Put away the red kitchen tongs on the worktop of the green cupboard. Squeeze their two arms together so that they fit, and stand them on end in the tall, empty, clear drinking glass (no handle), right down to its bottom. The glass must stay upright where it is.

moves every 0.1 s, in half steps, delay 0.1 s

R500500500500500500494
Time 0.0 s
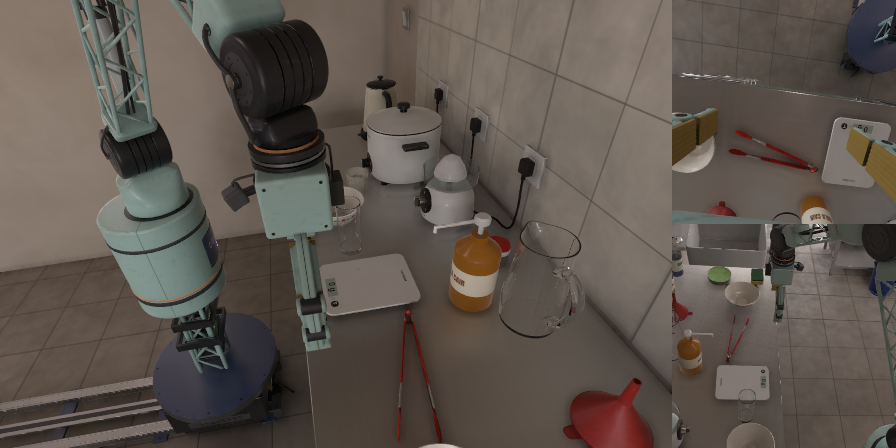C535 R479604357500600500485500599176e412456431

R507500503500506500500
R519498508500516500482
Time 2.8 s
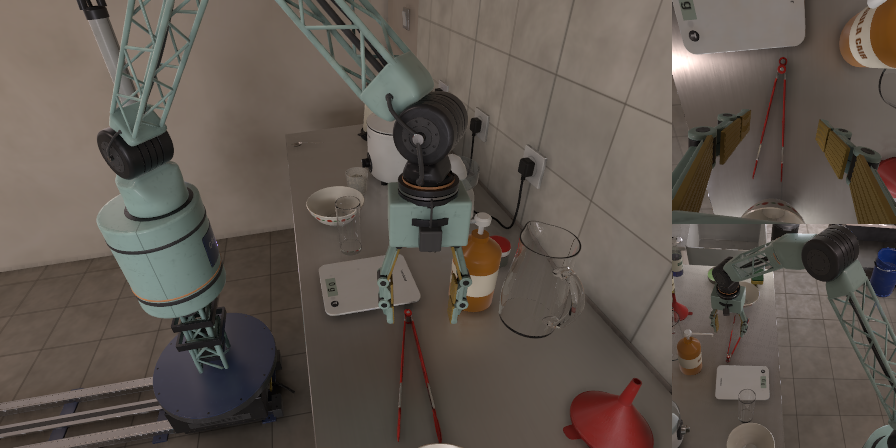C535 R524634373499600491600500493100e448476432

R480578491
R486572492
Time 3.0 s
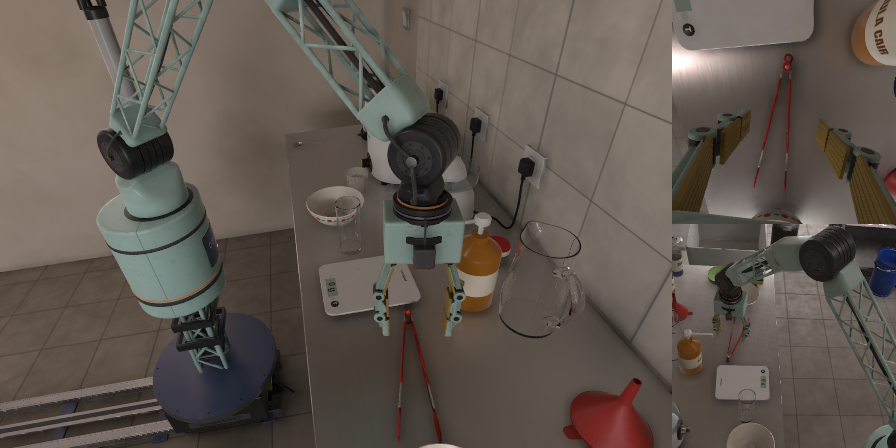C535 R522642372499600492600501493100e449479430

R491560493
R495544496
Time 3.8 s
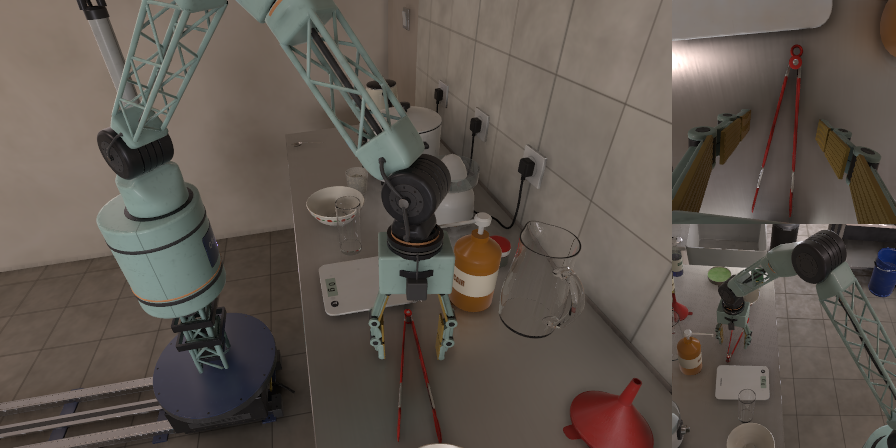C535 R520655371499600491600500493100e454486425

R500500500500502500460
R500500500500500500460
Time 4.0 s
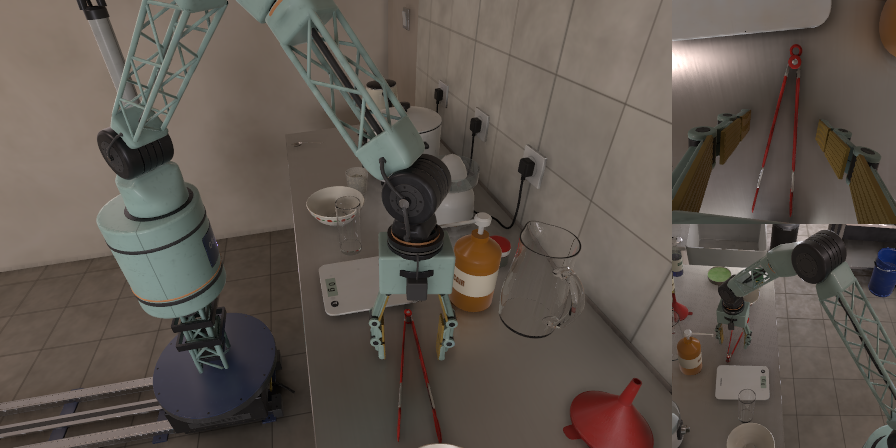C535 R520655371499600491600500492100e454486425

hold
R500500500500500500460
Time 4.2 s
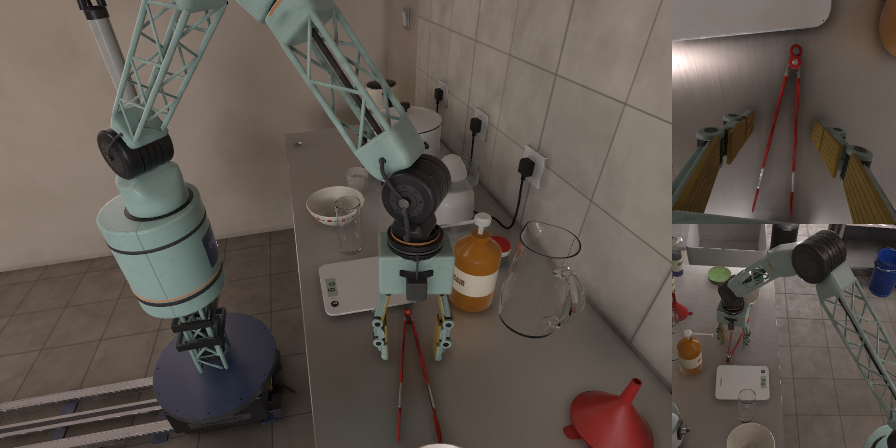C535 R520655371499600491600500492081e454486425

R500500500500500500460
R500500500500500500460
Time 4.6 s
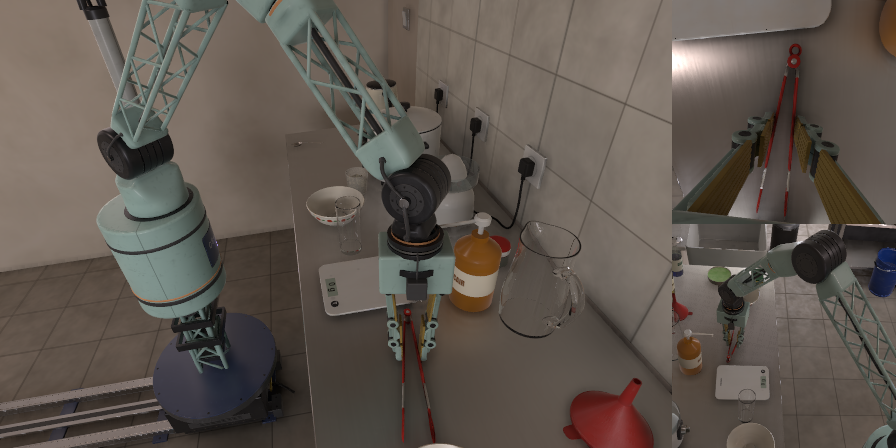C535 R520655371499600491600500492033e454486425

R500500500500500500490
R501500502500500500494
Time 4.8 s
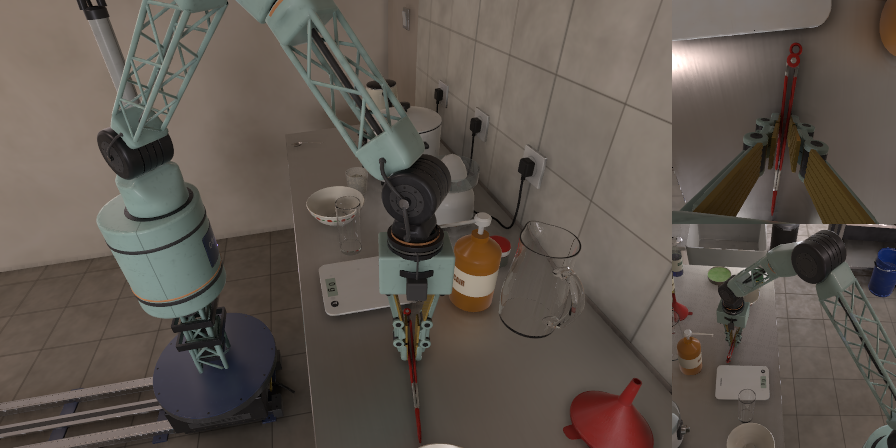C535 R520655371499600491600500492015e454486425

R500500500500500500490
R500500500500500500490
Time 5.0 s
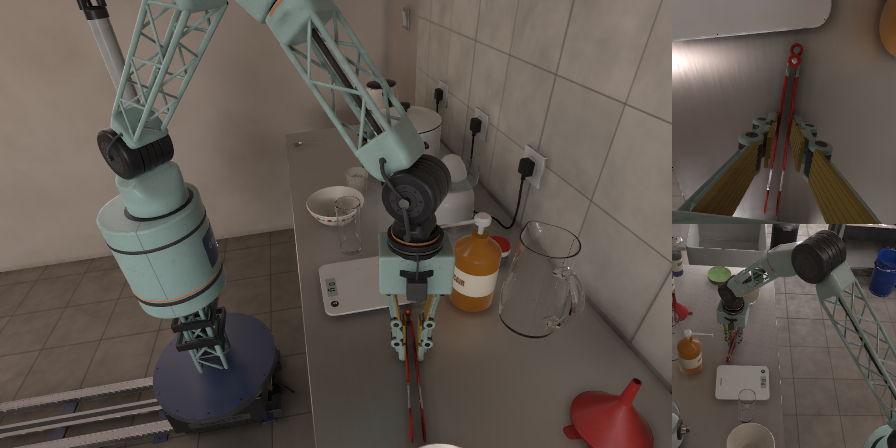C535 R520655371499600491600500492015e454486425

R500498500500500500493
R500498500500500500493
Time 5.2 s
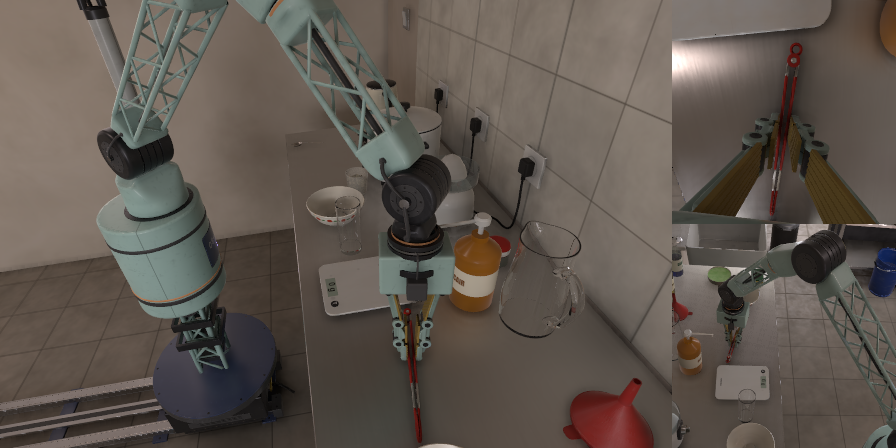C535 R520655371499600491600500492014e454486425

R500500500500500500493
R500500500500500500494
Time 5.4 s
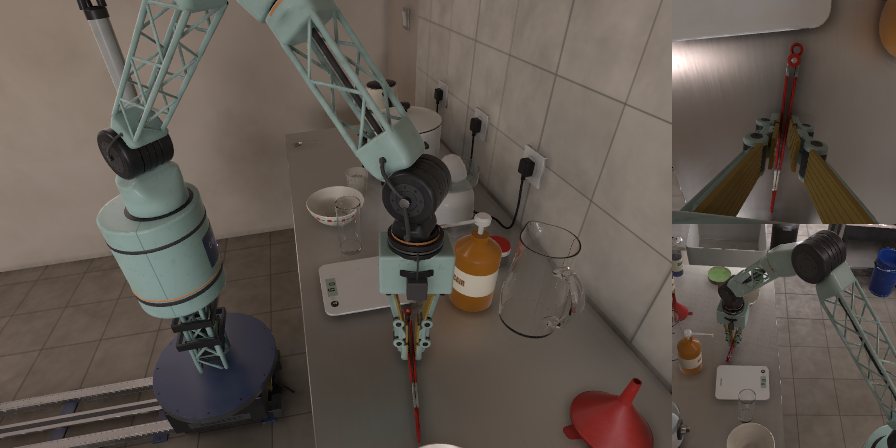C535 R520655371499600491600500492012e454486425

R500500500500500500494
R500498500500500500494
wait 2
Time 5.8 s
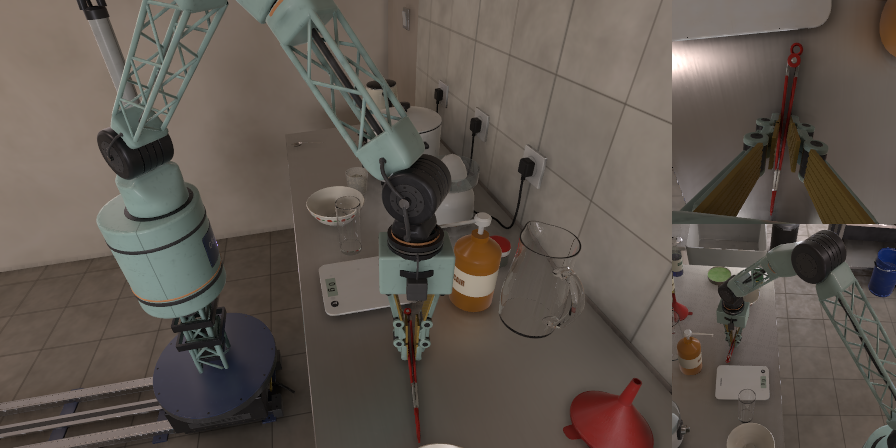C535 R520655371499600491600500492012e454486425

R495486503
R490468506
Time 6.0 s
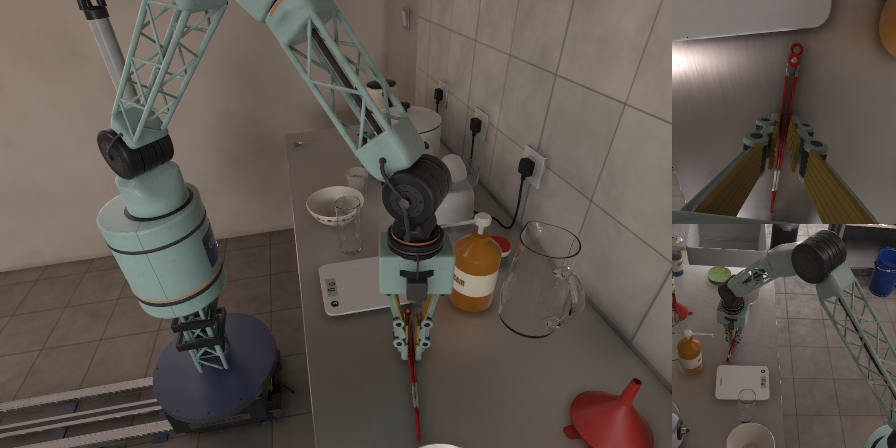C535 R520655371499600492600500492012e454486425

R480444514
R475430520502500499500
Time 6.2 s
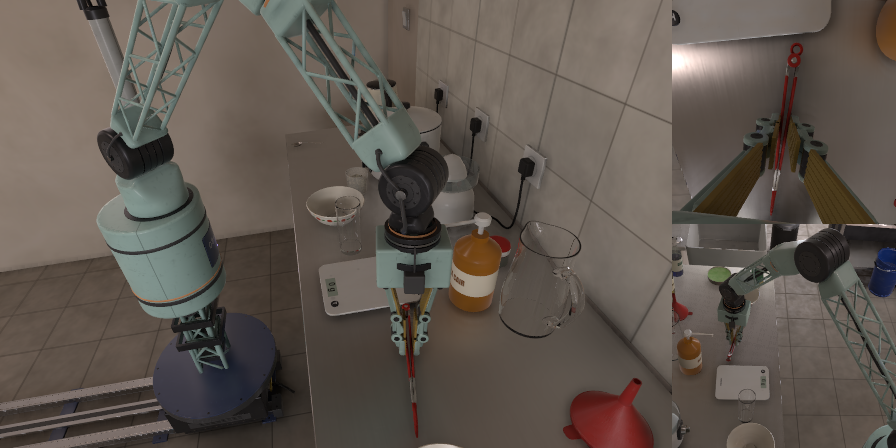C535 R519651372499600491600500493012e452484426

R468414528509502499500
R464406533518502499500
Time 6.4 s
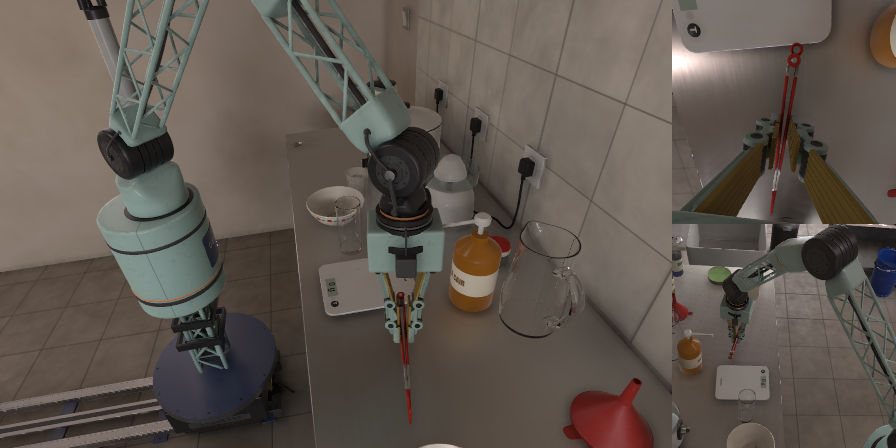C535 R516643374501600492600499492012e448478429

R461406540527504498500
R460406545534504494500
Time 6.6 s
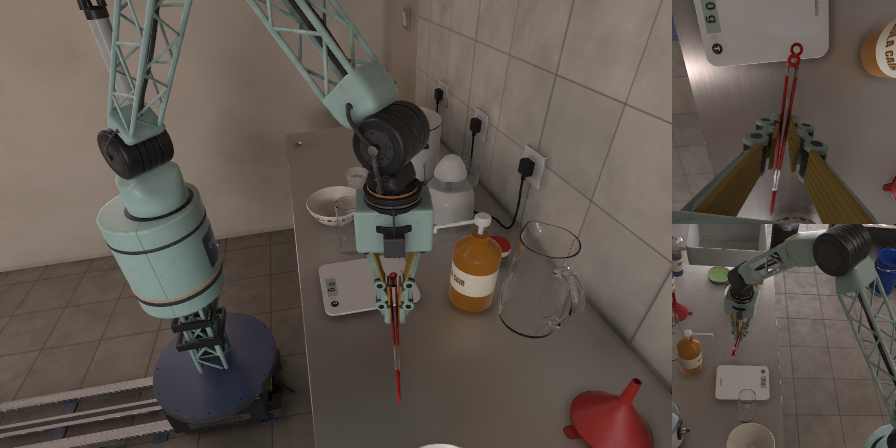C535 R512633378502600498600498491012e441471432

R460410550536506494500
R460412554538506493500
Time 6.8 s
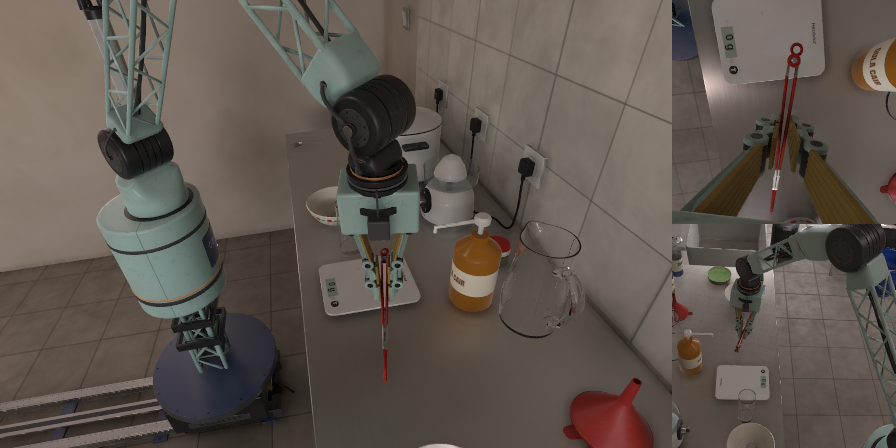C535 R508623383505600509599496489012e433466433

R462414560538504493500
R461416563540504492500
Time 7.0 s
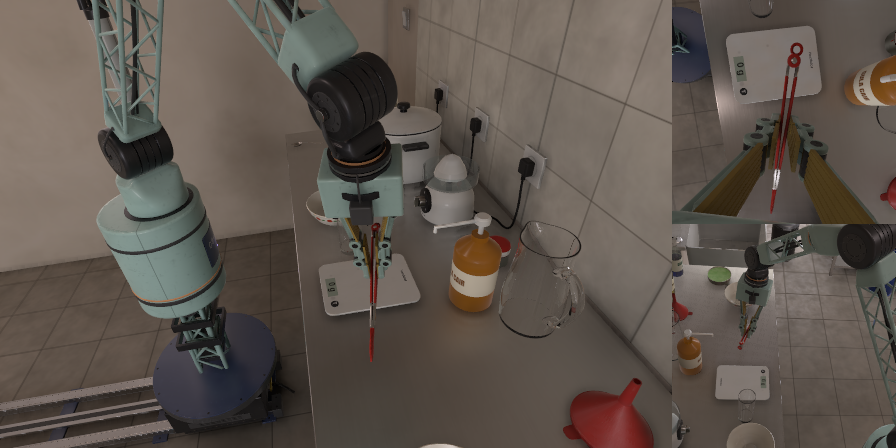C535 R504616387507598518599495487012e427462433

R461420568541504494500
R462422569541504494500
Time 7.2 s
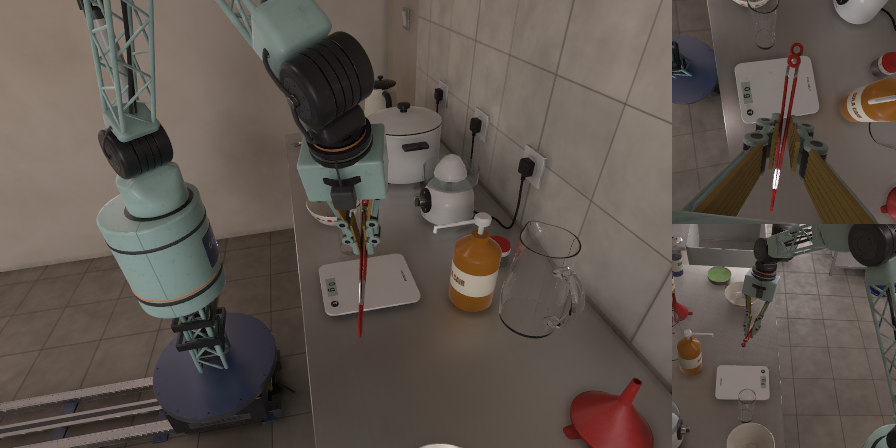C535 R499605396511594532598494484012e420458434

R463426571543504493500
R465430574543504493500
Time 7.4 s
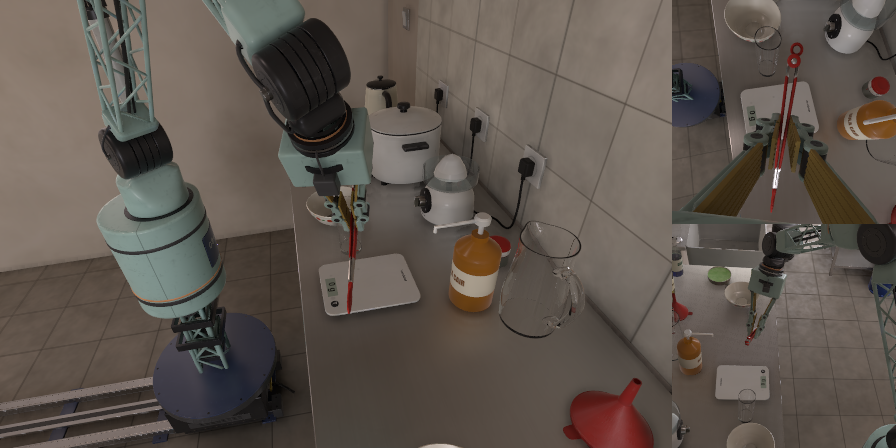C535 R495597403515589544598493481012e415455434

R468436575543504493500
R472438578543504493500
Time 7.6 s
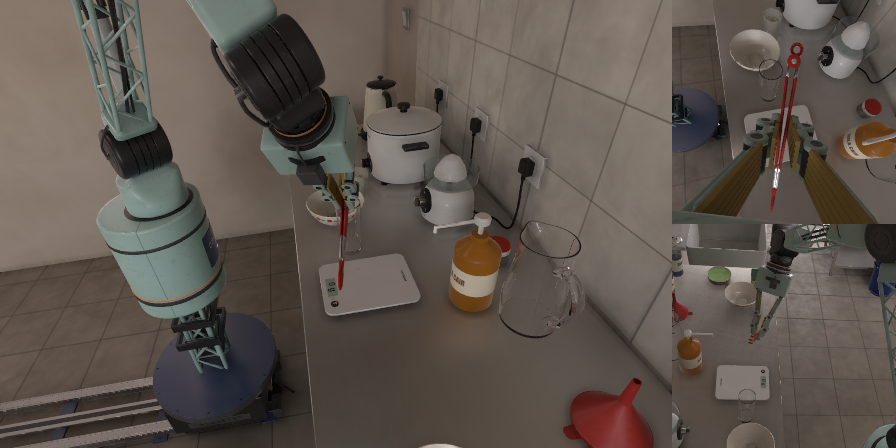C535 R491590411518581555597493478012e411453435

R474444577543504493500
R479450573543504490500
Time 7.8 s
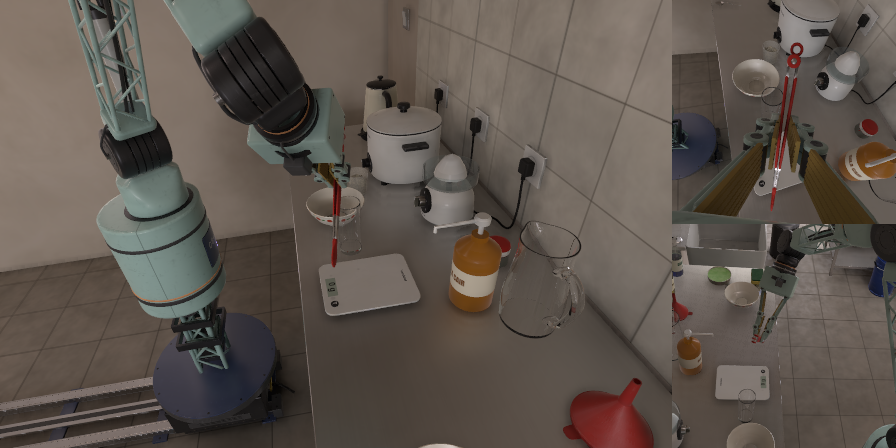C535 R488583419522573565597493475012e408452435

R483456573543504490500
R488462570541504491500
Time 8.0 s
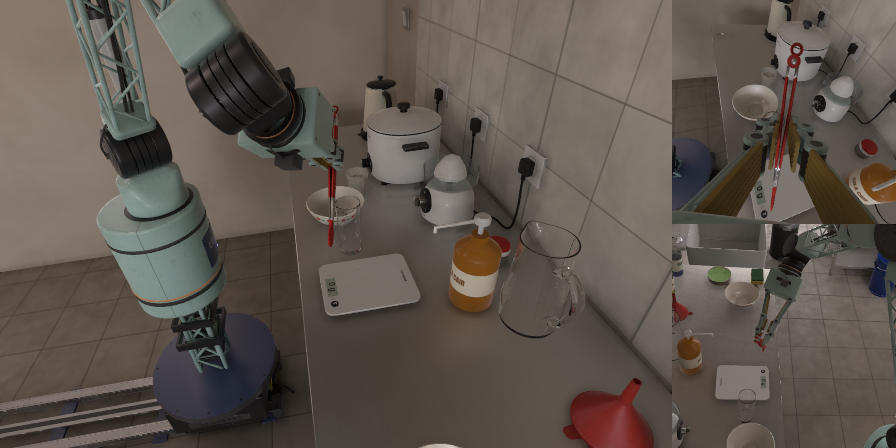C535 R486579427526562574596493472012e405451435

R495468569541504491500
R500474566541504491500
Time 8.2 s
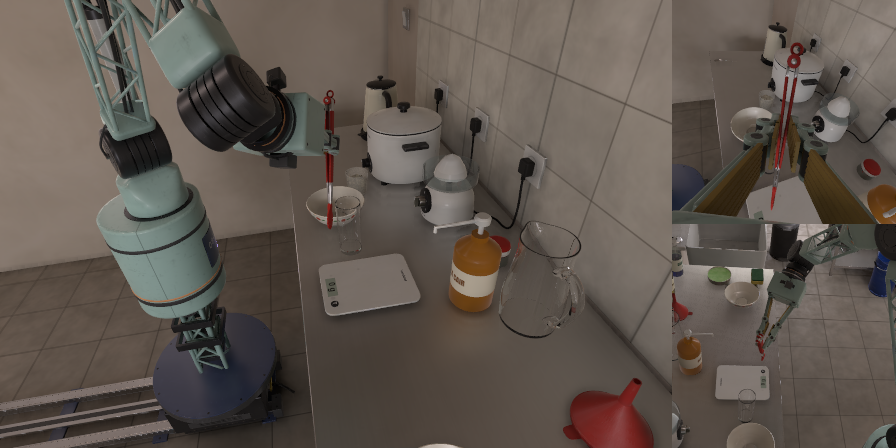C535 R485575435529551581595494469012e405452433

R506480560541504491500
R511486554541504491500
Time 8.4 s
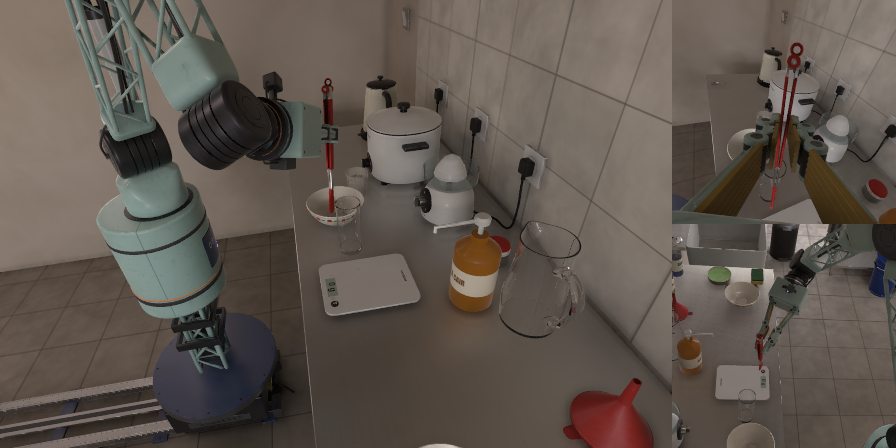C535 R485572442532538587594496467012e406453431

R515494545537504492500
R517500536531502493500
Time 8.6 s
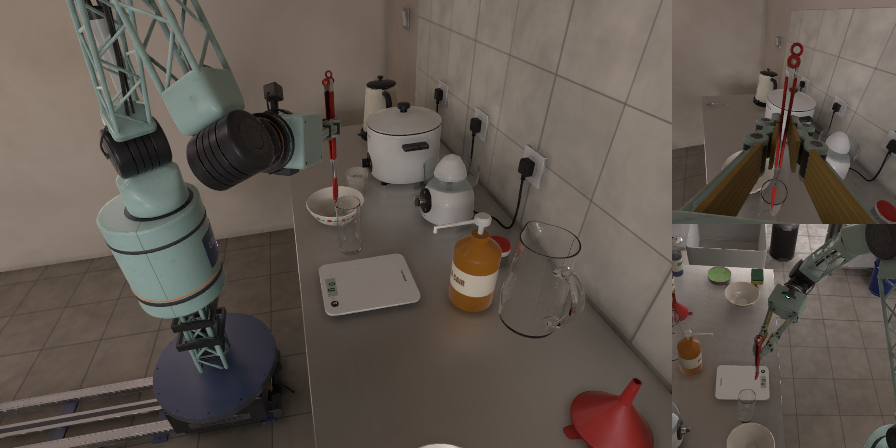C535 R487571447535525590594498465012e409456428

R520504530523502496500
R522506524512502497500
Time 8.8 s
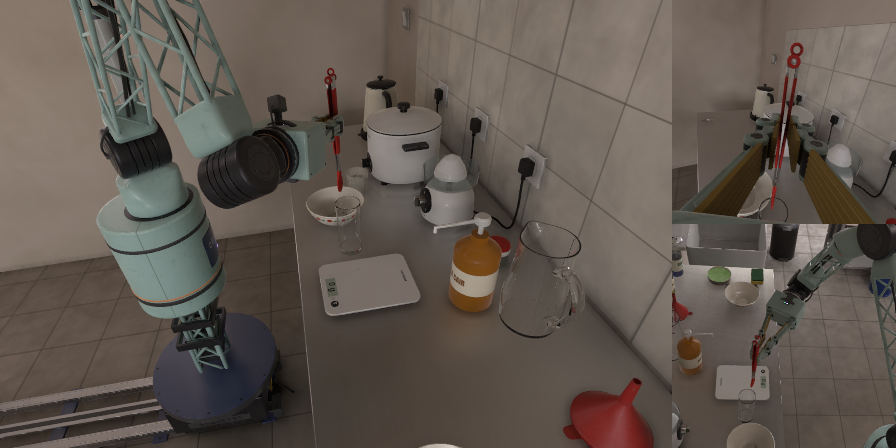C535 R488571450536517592593499464012e414460424

R513504513506500499500
hold
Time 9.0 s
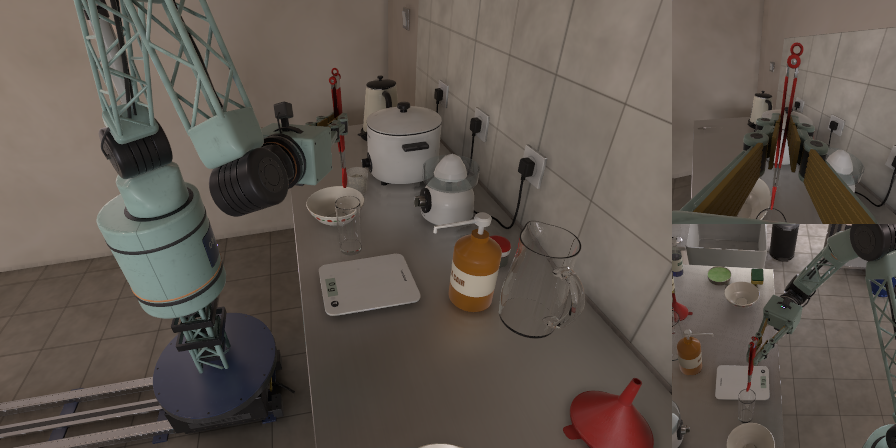C535 R491572454536511593593500464012e417462422

R499500498
hold
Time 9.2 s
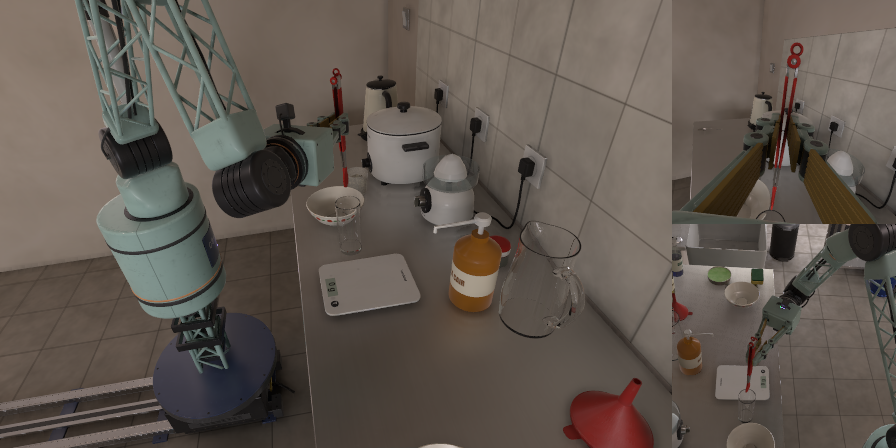C535 R491572453536510593593500464012e418463422

R500502500
R500516496
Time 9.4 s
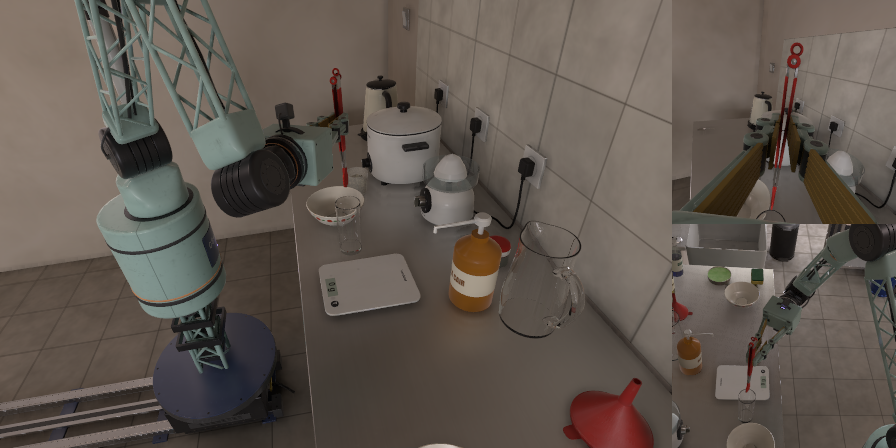C535 R491572454536511593593500463012e418463422

R500536493498500501500
R503562493
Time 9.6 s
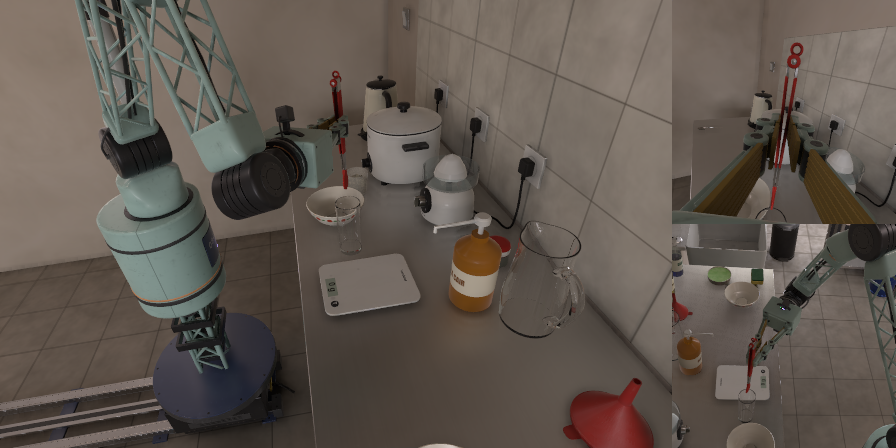C535 R491574453536511593593500463012e419463421

R502580499497500502500
R501590502495500503500
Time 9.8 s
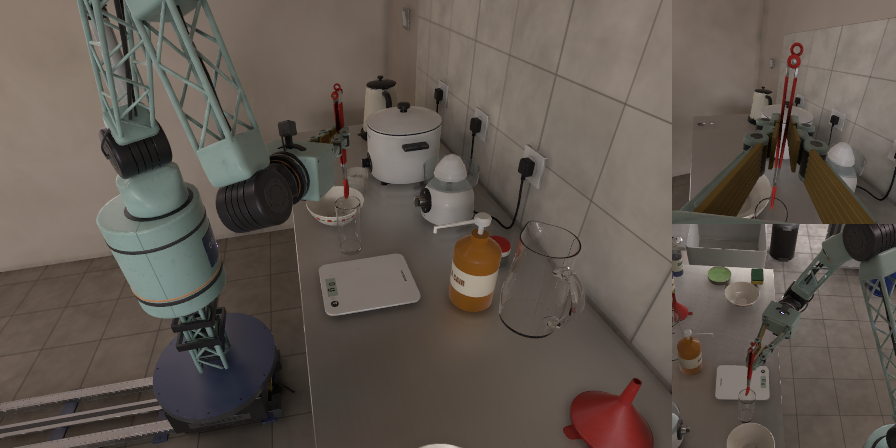C535 R491581453536511593593500463012e422467418

R499590503
R501588502494500501500
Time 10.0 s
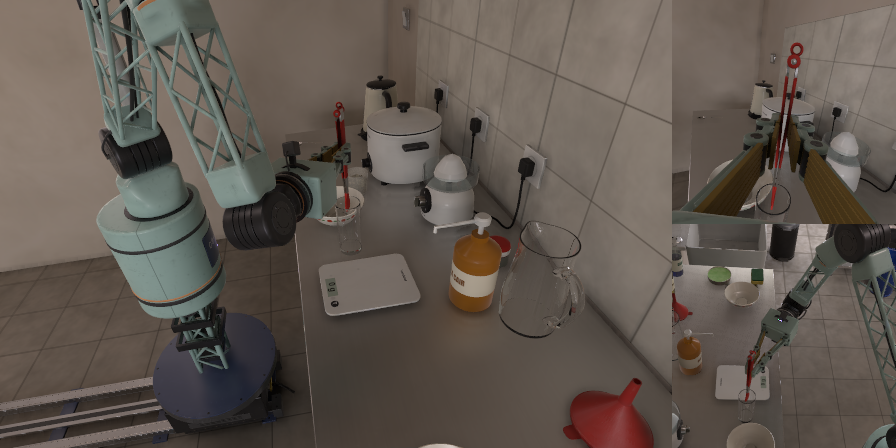C535 R491591453536512592593500463012e426473413

R501586502
R500578500
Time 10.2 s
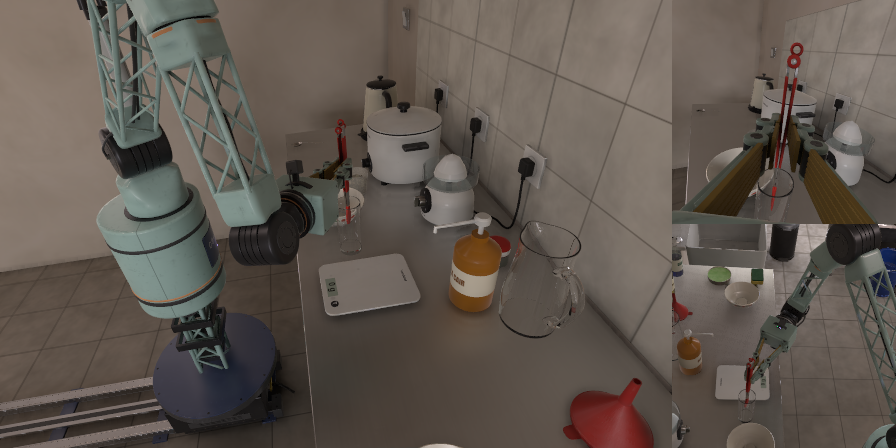C535 R491601453536512592593500463012e430479408

R500566500
R500548500
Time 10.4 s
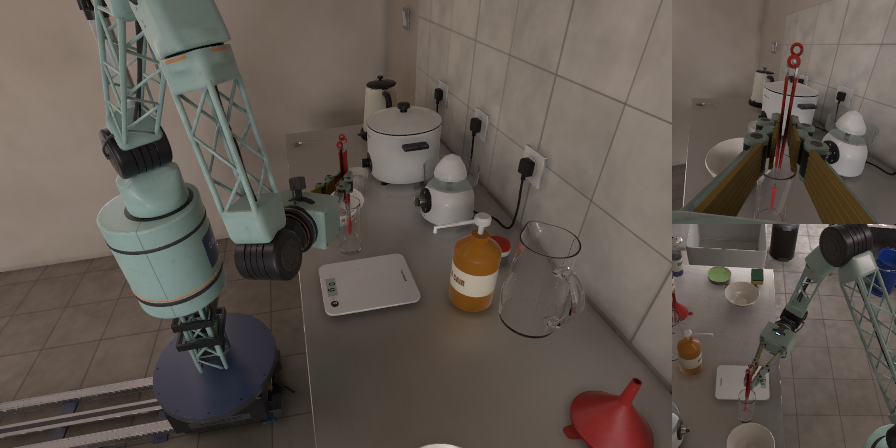C535 R491609453536513592593500463012e434485404

R500536500
R500524500
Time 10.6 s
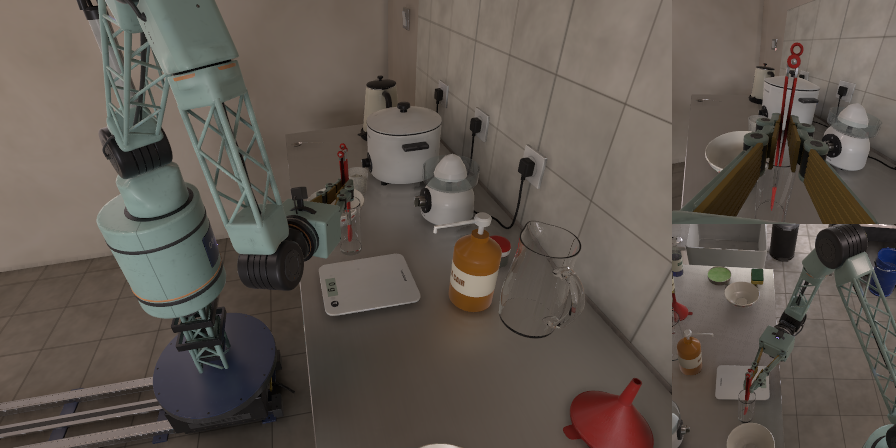C535 R491614453536513592593500464012e437489402

R500514500
R500506500
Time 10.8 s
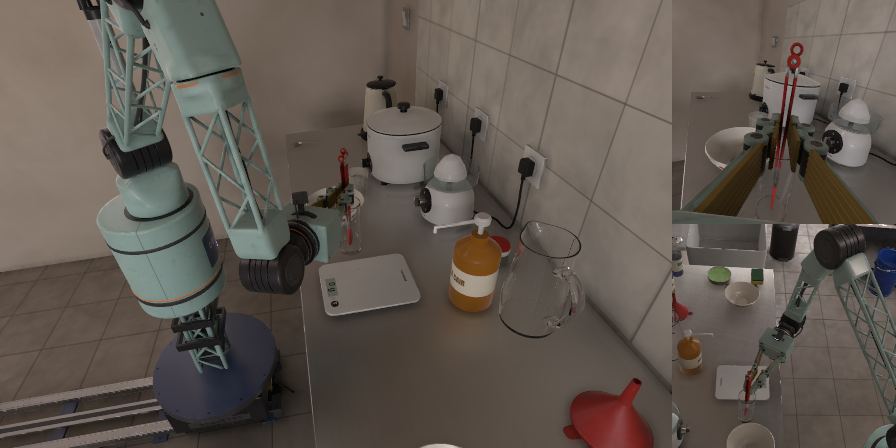C535 R491616453536514592593500463012e438491400

hold
hold
R500504500498500501540
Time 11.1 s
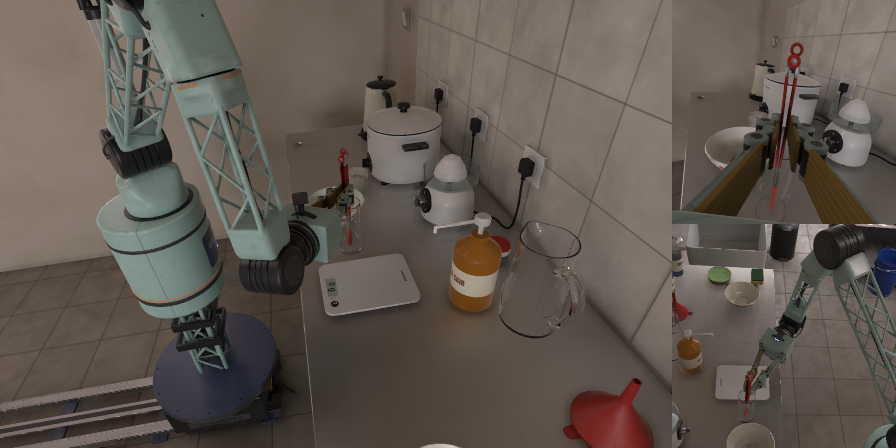C535 R491616453536513592593500463012e438491400

R500504500498500501540
R500504500498500501540
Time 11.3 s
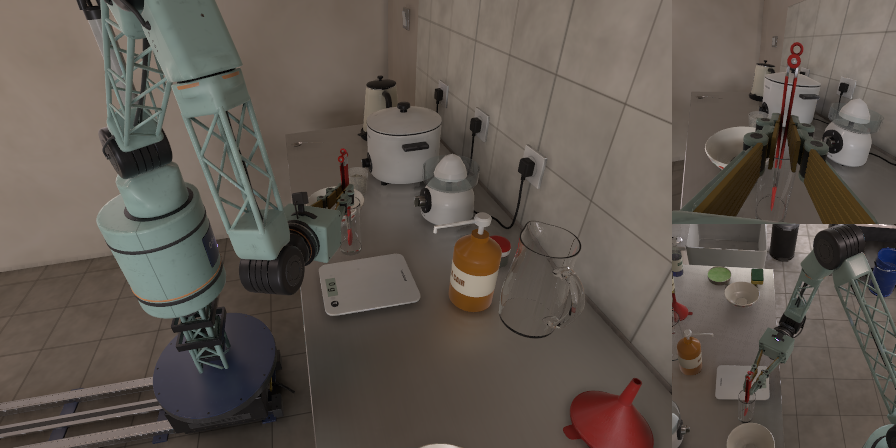C535 R491616453536514592593500463018e438491400

R500502500498500501535
hold
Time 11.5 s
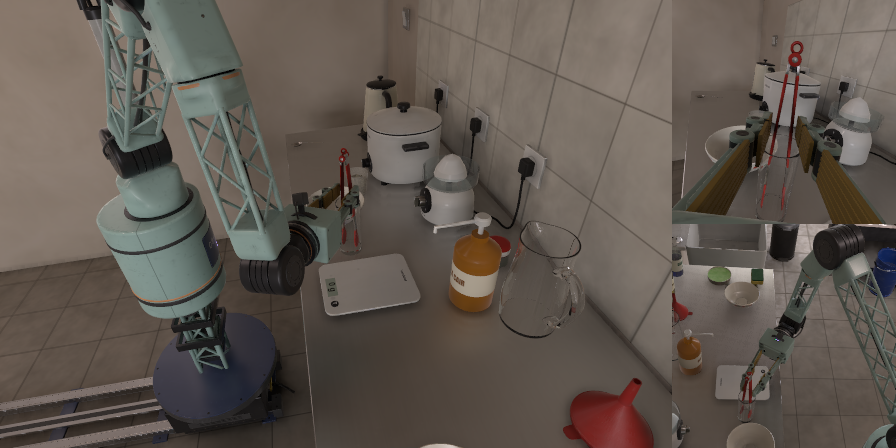C535 R491617453536514592593500463044e438491400

hold
hold
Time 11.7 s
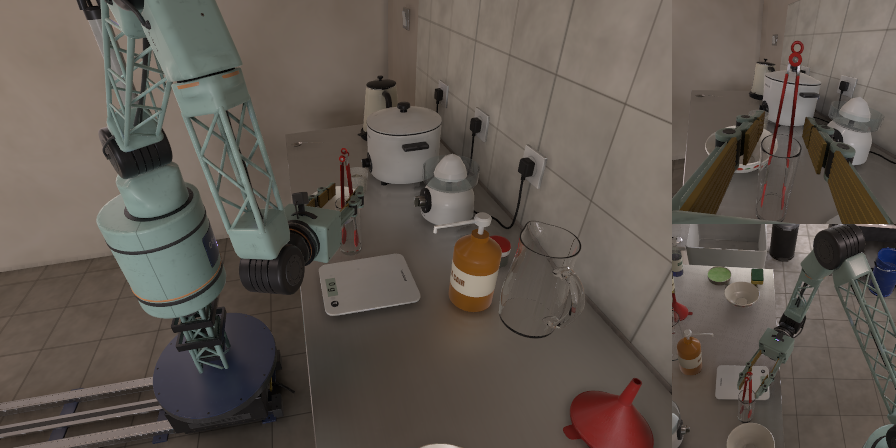C535 R491617453536515592593500463060e438491400

hold
R497498490500500500509
R490494476
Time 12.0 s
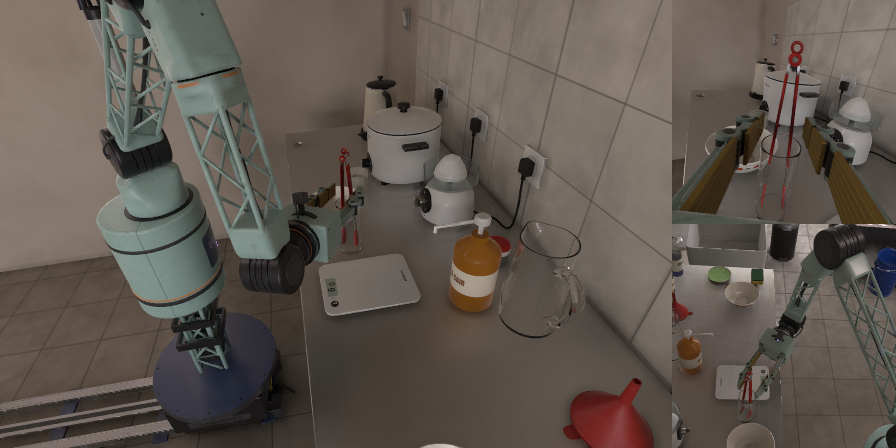C535 R491617453536515592593500464063e438491400

R482488455500500500519
R475482438
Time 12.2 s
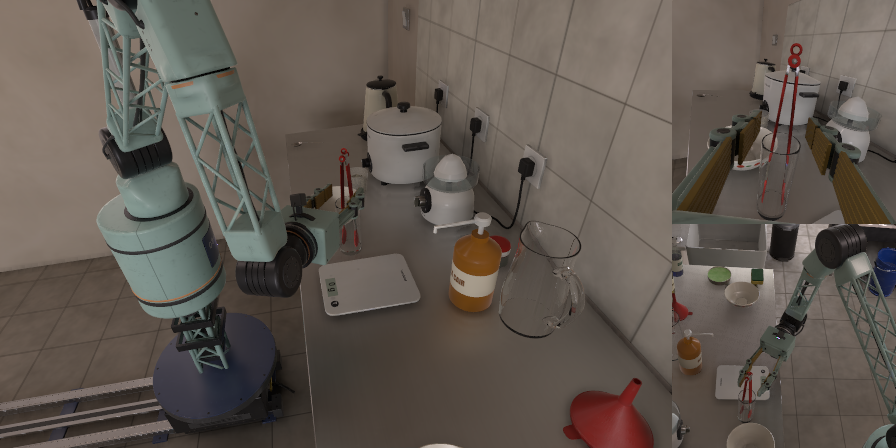C535 R490616450536515592593500463072e437491399

R471476429502500499526
R470470427
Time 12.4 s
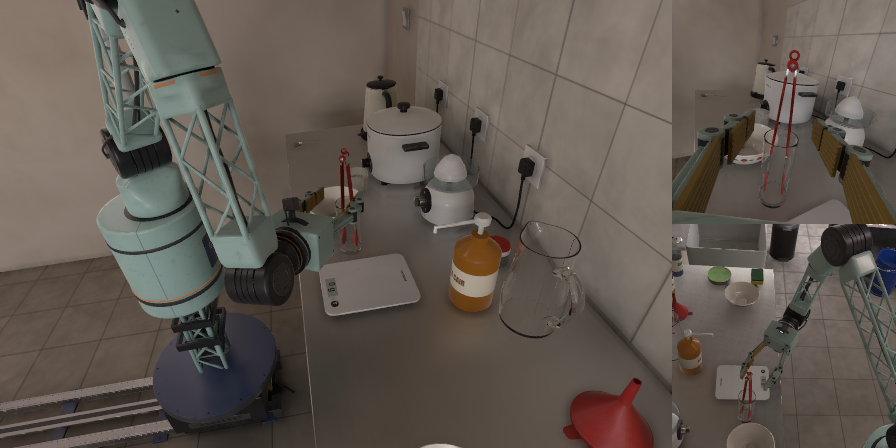C535 R487614442536515592593500463090e433490397

R473468435500500500519
R478468443
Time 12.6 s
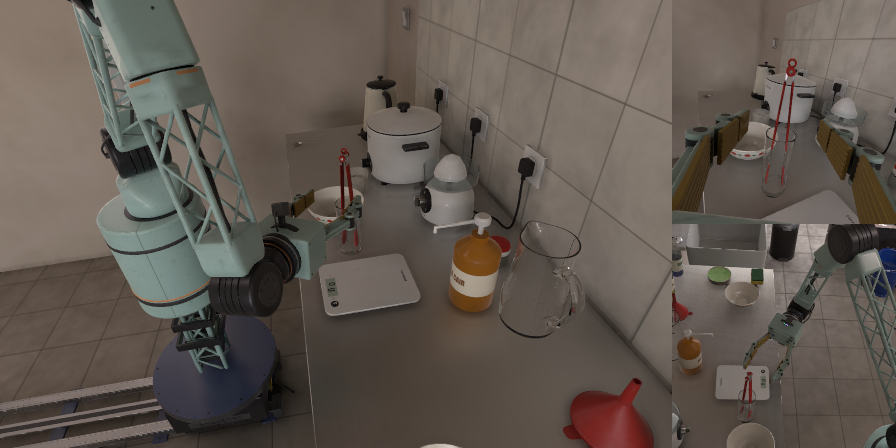C535 R485611436537514592593500463104e428489394

R483474456502500499508
R488480468
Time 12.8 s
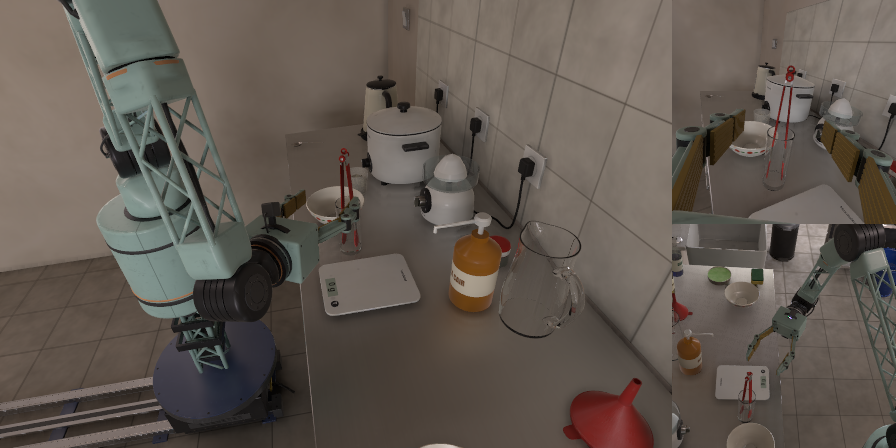C535 R482607429537515592593500463118e423487393

R491486482
hold
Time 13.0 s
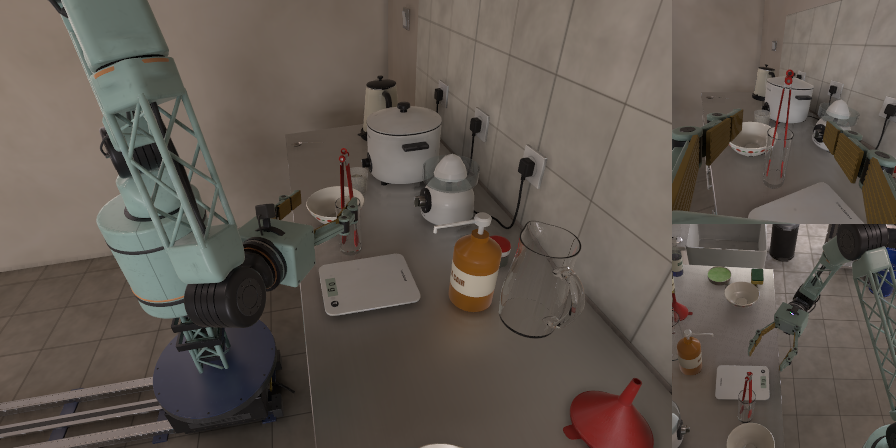C535 R480605426537515592593500463120e421487392

hold
hold
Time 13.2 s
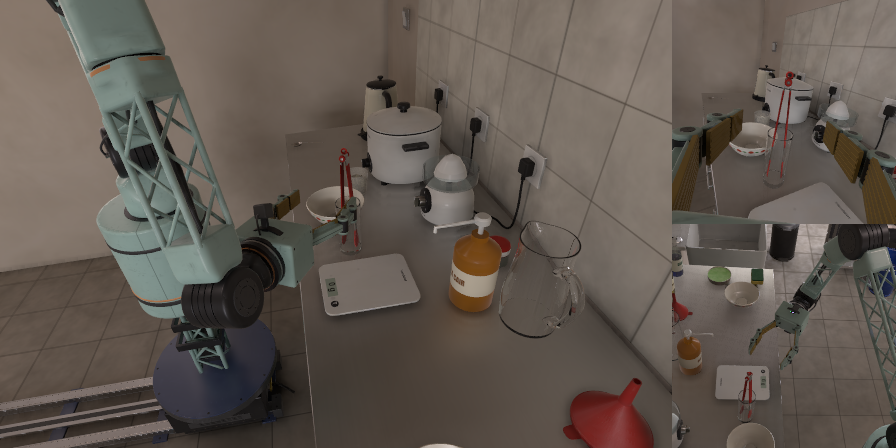C535 R480605426537514592593500463120e420486392

hold
hold
